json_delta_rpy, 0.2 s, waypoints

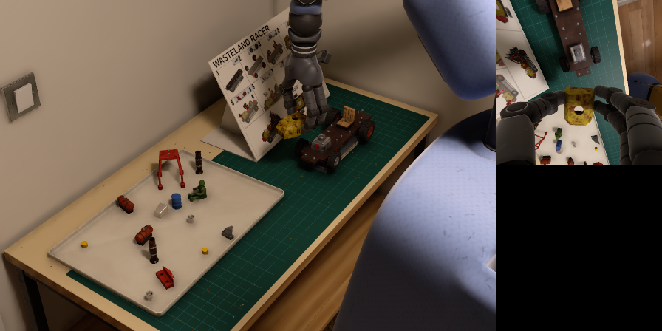R 805 -385 190, 0 1 -100, -100 6 0, 48, tips 0 -36 176, 15 35 178, -15 35 178. Base. Camera -299 648 1151, 63 -50 -59, -62 -78 -1

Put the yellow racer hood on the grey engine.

{"arm": {"position": {"x": 5.3, "y": -55.9, "z": -15.9}, "rotation": {"roll": -0.3, "pitch": -0.3, "yaw": 13.5}, "grip": 0.22, "thumb": {"thumb_x": 0.0, "thumb_y": 14.5, "thumb_z": -4.3}, "index": {"index_x": 0.0, "index_y": -11.0, "index_z": -2.1}, "middle": {"middle_x": 0.0, "middle_y": -12.8, "middle_z": -2.9}}, "base": {"forward": 0.0, "left": -0.1, "turn_left": 0.0}}
